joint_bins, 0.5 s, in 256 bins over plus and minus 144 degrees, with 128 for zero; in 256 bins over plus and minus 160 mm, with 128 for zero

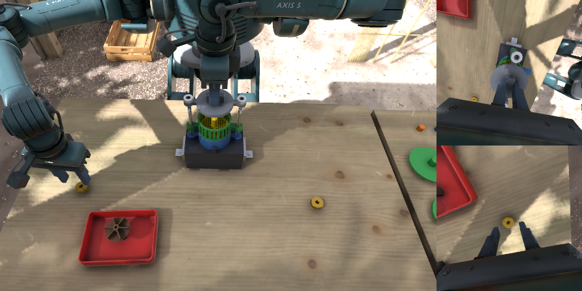R joints 98 55 -98 90 -86 89 -139, 501 -315 53, 0 -1 -100, -10 -100 1, 42. L joints 119 16 -91 92 118 -96 -12, 394 6 218, -1 0 -100, -100 0 1, 13. Torso joints 267. Base. Camera 822 7 640, -58 1 -81, -1 100 2

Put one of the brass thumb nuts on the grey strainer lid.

125 128 127 128 127 125 128 98 127 128 127 129 127 129 129 18 128 128 128 128
